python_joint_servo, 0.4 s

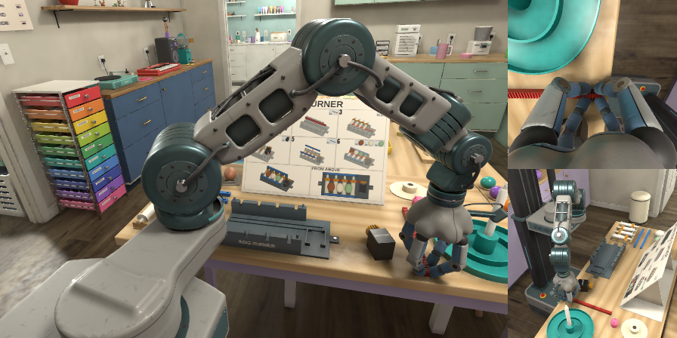R joints 7 59 48 83 0 49 155, 411 -440 17, 0 0 -100, -75 66 0, 17, tips 0 -17 157, 17 0 157, 0 19 157, -18 0 157. Torso joints 581. Base. Camera -148 -249 493, 85 27 -44, 28 -96 -4
arm.servo_j([0.121, 1.031, 0.840, 1.451, 0.004, 0.848, 2.711])
arm.gripper.move(0.017)
arm.move_thumb(0.000, -0.017, 0.157)
arm.move_index(0.017, 0.000, 0.157)
arm.move_middle(0.000, 0.019, 0.157)
arm.move_ring(-0.018, 0.000, 0.157)
torso.move(0.581)
base.move(0.000, 0.000, 0.000)

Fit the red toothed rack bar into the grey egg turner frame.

arm.servo_j([0.115, 1.038, 0.763, 1.462, 0.002, 0.906, 2.707])
arm.gripper.move(0.002)
arm.move_thumb(0.000, -0.002, 0.149)
arm.move_index(-0.005, 0.000, 0.144)
arm.move_middle(0.000, -0.004, 0.144)
arm.move_ring(0.004, 0.000, 0.144)
